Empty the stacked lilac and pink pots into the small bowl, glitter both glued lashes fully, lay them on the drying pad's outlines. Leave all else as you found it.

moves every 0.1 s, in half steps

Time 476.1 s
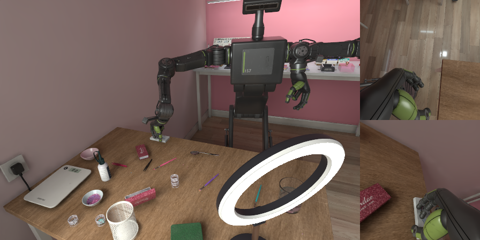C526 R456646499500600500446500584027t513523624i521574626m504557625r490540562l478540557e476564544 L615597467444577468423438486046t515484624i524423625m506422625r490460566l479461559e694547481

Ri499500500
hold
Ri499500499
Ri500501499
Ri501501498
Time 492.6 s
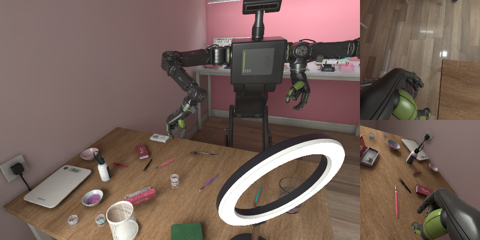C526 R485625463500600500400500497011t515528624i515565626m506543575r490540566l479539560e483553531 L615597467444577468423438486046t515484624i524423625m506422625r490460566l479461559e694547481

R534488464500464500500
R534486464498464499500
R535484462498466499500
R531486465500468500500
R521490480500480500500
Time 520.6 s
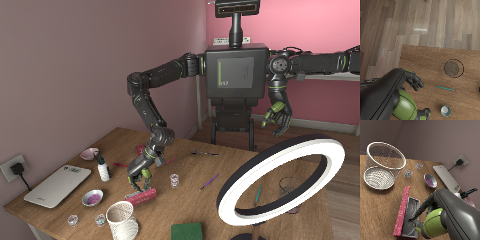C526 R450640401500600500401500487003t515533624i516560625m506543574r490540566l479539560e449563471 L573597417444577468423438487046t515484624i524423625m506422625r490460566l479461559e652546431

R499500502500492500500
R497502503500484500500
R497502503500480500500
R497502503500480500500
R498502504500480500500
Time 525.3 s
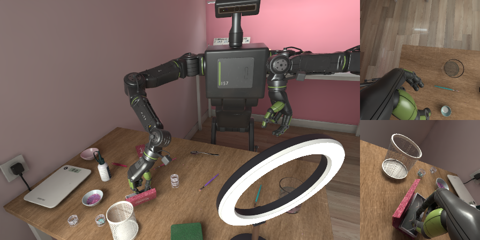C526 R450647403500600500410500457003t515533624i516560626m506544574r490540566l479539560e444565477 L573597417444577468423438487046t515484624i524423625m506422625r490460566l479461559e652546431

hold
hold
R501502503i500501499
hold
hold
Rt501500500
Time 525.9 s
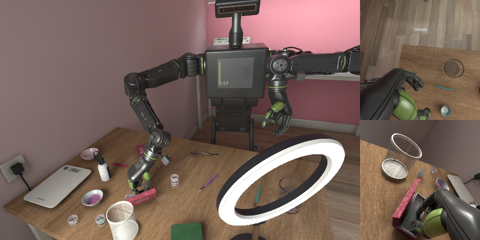C526 R450647403500600500410500457003t515533624i516560625m506544574r490540566l479539560e444565477 L573597417444577469423438487046t515484624i524423625m506422625r490460566l479461559e652546431

Ri500499500
hold
Ri499508500
Ri499508499
Ri499508499
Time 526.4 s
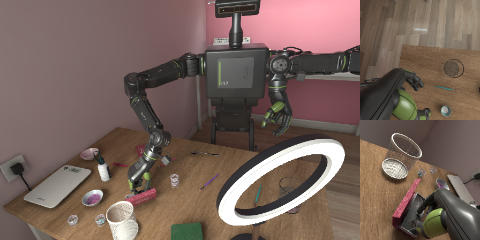C526 R450647403500600500410500457005t515534624i515565624m506544574r490540566l479539560e444565477 L573597417444577468423438487046t515484624i524423625m506422625r490460566l479461559e652546431

Rt500499500i499510500
Ri499507500
Ri499503500
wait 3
Ri500500501
hold
hold
Ri500499500
Ri500498499
R501498503i500497499
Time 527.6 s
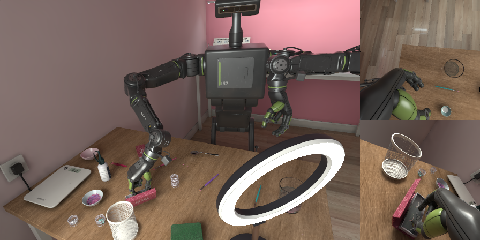C526 R450647403500600500410500457009t515533624i514572625m506543574r490540566l479539560e444565477 L573597417444577468423438487046t515484624i524423625m506422625r490460566l479461559e652546431

R501494503
R500490500i499500500
R500488500i500501500
R501488503i501501501
R501488503i504501501
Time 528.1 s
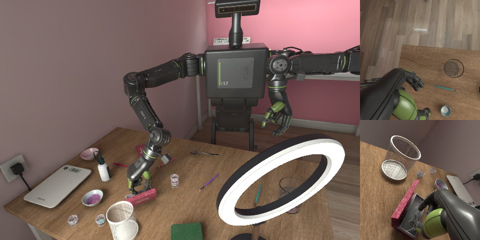C526 R450646403500600500410500457010t515533624i515572624m506543574r490540566l479539560e444564477 L573597417444577469423438487046t515484624i524423625m506422625r490460566l479461559e652546431

R502490501i505500501
hold
Ri503500500
hold
Rt500495500i496499500
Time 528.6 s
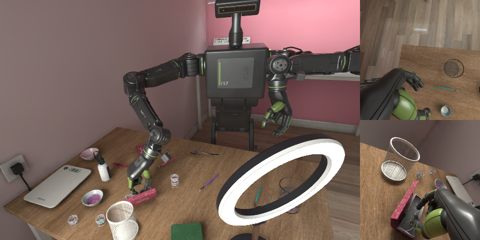C526 R450645403500600500410500457010t515533624i521572625m506544574r490540566l479539560e444563477 L573597417444577468423438487046t515484624i524423625m506422625r490460566l479461559e652546431

R501496503500508500500t500499500i495500500
R503492503500518500500t501513495i497487497m500500498r500500498l500500498
R504492502500520500500t500498500i498497500m500500501r499500500l501500500
R502492501499520502500i499498501m500500501l500500501
R504492502499522502500i499501502m500500501r500500501l500500501
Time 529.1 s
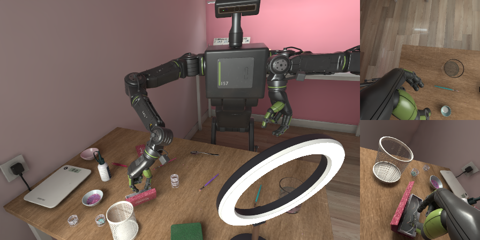C526 R450643403500600500404500472010t515531624i515568625m506543574r490540566l479539560e446564475 L573597417444577468423438487046t515484624i524423625m506422625r490460566l479461559e652546431

R504492502500522500500t501508498i501491498m500500499r500500499l500500499e514498482
R504492502500520500500t502524492i503476492m500500497r500500497l500500497e513496484
R504492502500518500500t500498501i499500500m500500501r500500501l501500500e512502486
R502492501500512500500t499489503m500500501l500500501e512498487
Rr500500502e504500495
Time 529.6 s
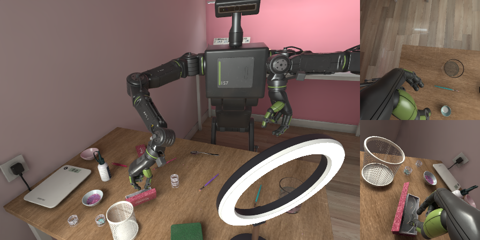C526 R451642403500600500401500487002t515534623i516561624m506543574r490540566l479539559e449563472 L573597417444577469423438487046t515484624i524423625m506422625r490460566l479461559e652546431

hold
R500500504
Ri500501500
hold
hold
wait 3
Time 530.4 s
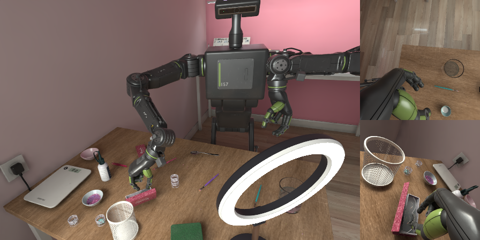C526 R451642403500600500401500487011t515528624i515565625m506543574r490540566l478539559e449564472 L573597417444577469423438487046t515484624i524423625m506422625r490460566l479461559e652547431

R501502503
R501508503
R502510501
R500508500500502500500
R499506502
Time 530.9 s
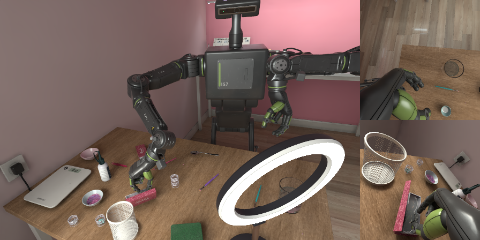C526 R451645403500600500401500488011t515528624i515565625m506543574r490540566l478539559e449565471 L573597417444577469423438487046t515484624i524423625m506422625r490460566l479461559e652547431

R501506503
R502506501
R502506501
hold
R501502503
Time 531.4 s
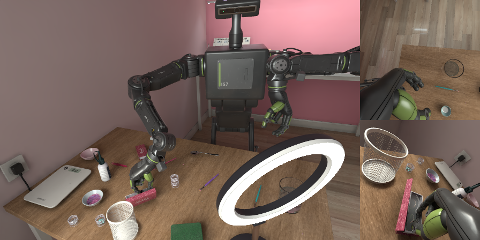C526 R451647403500600500401500488011t515528624i515565625m506543574r490540566l478539559e450566471 L573597417444577469423438487046t515484624i524423625m506422625r490460566l479461559e652547431

hold
R499500502
hold
hold
R502498501
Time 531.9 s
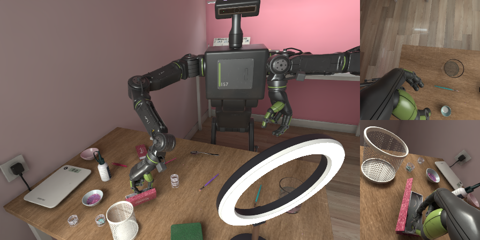C526 R451647403500600500401500488011t515528624i515565625m506543574r490540566l478539559e450567471 L573597417444577469423438487046t515484624i524423625m506422625r490460566l479461559e652547431

hold
hold
hold
hold
R501496503
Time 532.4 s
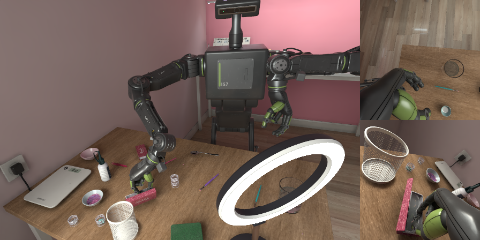C526 R451647403500600500401500488011t515528624i515565625m506543574r490540566l478539559e450567471 L573597417444577468423438487046t515484624i524423625m506422625r490460566l479461559e652547431

R501494503
R499490502
R499488502
R502488501
R502486501
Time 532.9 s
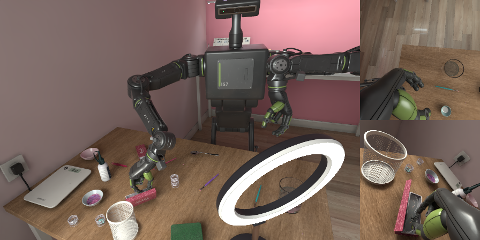C526 R451645403500600500401500488011t515528624i515565625m506543574r490540566l478539559e449566471 L573597417444577468423438487046t515484624i524423625m506422625r490460566l479461559e652547431

R501484503
R499484502
R499488502
R501494503
hold
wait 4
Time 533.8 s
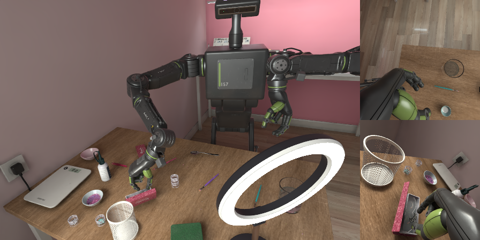C526 R451643403500600500401500488011t515528624i515565625m506543574r490540566l478539559e449565472 L573597417444577469423438487046t515484624i524423625m506422625r490460566l479461559e652547431

R501500503
hold
hold
hold
R496496494499490502500
R490498487499482502500
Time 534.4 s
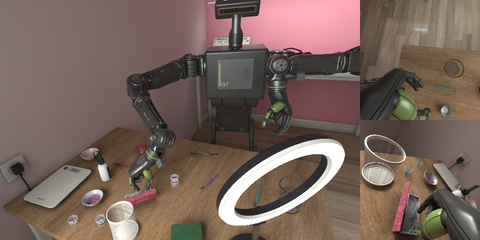C526 R450643403500600500401500485011t515528624i515565625m506543574r490540566l478539559e448565472 L573597417444577469423438487046t515484624i524423625m506422625r490460566l479461559e652547431

R488498487500478500500
R488498487500478500500
R488498487500478500500
R492498488500482500500e499494502
R495500491500486500500
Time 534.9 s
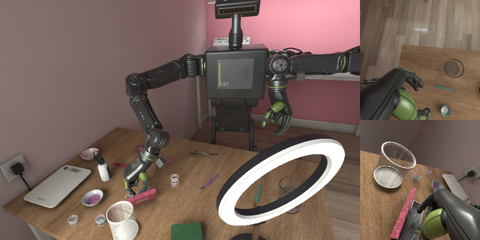C526 R447643399500600501406500466011t515528624i515565625m506543574r490540566l478539559e447564473 L573597417444577469423438487046t515484624i524423625m506422625r490460566l479461559e652547431

R496504494500490500500
R498510499
R500506500
R501502503
hold
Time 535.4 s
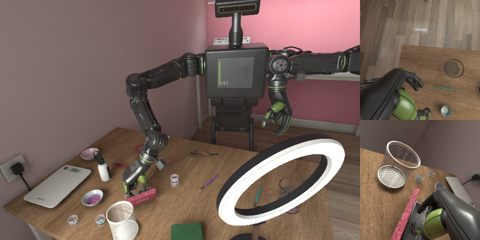C526 R446645398499600501408500462011t515528624i515565625m506543574r490540566l478539559e447565473 L573597417444577469423438487046t515484624i524423625m506422625r490460566l479461559e652546431

hold
R502498501
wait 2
R501500503
hold
R501500503498498499500
R502500501
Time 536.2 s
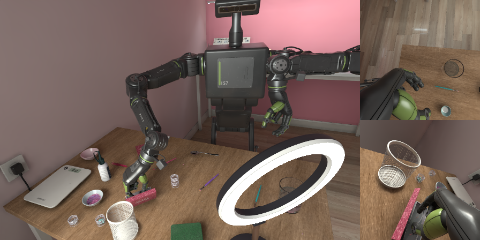C526 R447646398500600500408500461011t515528624i515565625m506543574r490540566l478539559e447565474 L573597417444577468423438487046t515484624i524423625m506422625r490460566l479461559e652546431

hold
R502500501
hold
R501500503
R499500502
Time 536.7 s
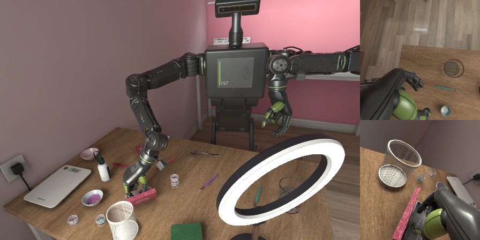C526 R447646398500600500408500461011t515528624i515565625m506543574r490540566l478539559e447565474 L573597417444577468423438487046t515484624i524423625m506422625r490460566l479461559e652546431

R499502502
hold
R501498503
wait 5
R504496502
Rt501500500
R503496503
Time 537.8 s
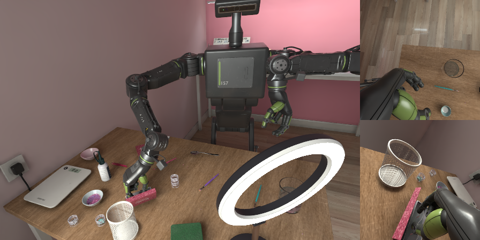C526 R447646398500600500408500461011t515528624i515565625m506543574r490540566l478539559e447565474 L573597417444577469423438487046t515484624i524423625m506422625r490460566l479461559e652546431

hold
R502498505t499500500
hold
R502498505
hold
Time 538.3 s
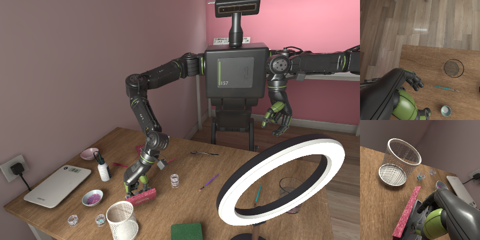C526 R447646398500600500408500461010t515528624i515565625m506543574r490540566l478539559e447565474 L573597417444577468423438487046t515484624i524423625m506422625r490460566l479461559e652546431

R505498504
R505498504
R504498506
Rt501499500
R502498505
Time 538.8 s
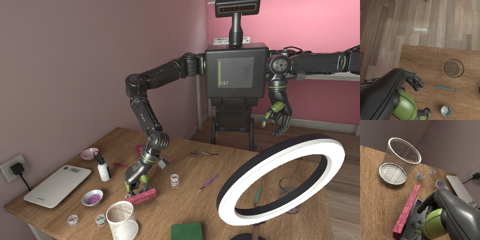C526 R448646399500600500408500461010t515529624i515565625m506543574r490540566l478539559e446565474 L573597417444577468423438487046t515484624i524423625m506422625r490460566l479461559e652546431

R502498505
hold
hold
hold
R501494503
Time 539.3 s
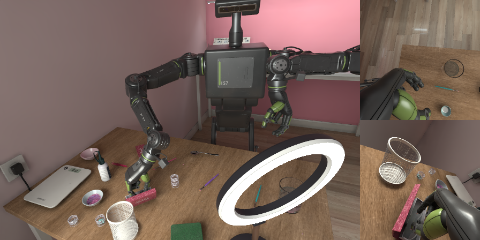C526 R448646400500600500408500461011t516528624i515565625m506543574r490540566l478539559e446565475 L573597417444577468423438487046t515484624i524423625m506422625r490460566l479461559e652546431

R499492502t499500500
R500490500500502500500
R501490503500504500500
R505490504498506499500
R504488506498510499500
